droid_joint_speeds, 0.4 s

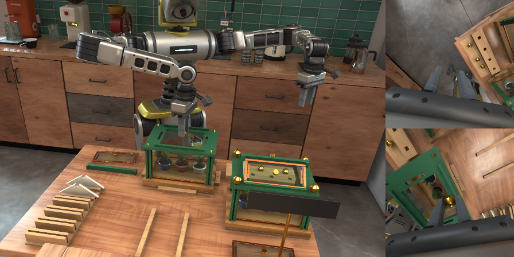R joints 107 34 -109 109 -79 77 26, 407 -114 232, 0 0 -100, 70 -71 0, 24. L joints 119 71 -115 99 -81 91 37, 420 391 280, 0 0 -100, 20 -98 0, 36. Torso joints 478. Base. Camera 1285 -492 735, -81 38 -46, 40 91 5

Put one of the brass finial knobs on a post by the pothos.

[0.00, -0.01, 0.00, -0.01, 0.00, 0.00, 0.00, 1.00, -0.01, -0.01, 0.00, -0.01, 0.00, -0.01, 0.00, 0.67, 0.000, -0.015, 0.000, -0.485]
